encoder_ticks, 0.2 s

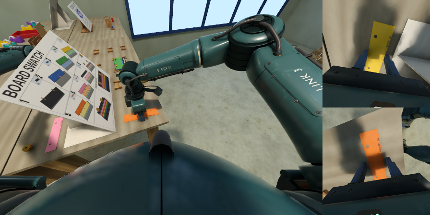R joints 100 -4 -110 86 -78 70 -21, 392 94 12, 0 0 -100, -96 -29 0, 56. L joints 90 58 -102 55 97 -81 14, 522 524 12, -1 0 -100, 31 -95 0, 47. Torso joints 375. Base. Head 0 52. Camera 104 0 417, 62 0 -78, 0 -100 0
3190,2000,792,3028,1165,2844,1811,56,3075,2711,887,2669,3151,1129,2206,47,375,0,0,2048,2049,2634

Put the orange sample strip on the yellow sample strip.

3188,1999,790,3027,1164,2842,1812,33,3073,2710,887,2667,3152,1130,2204,39,375,0,0,2048,2049,2634
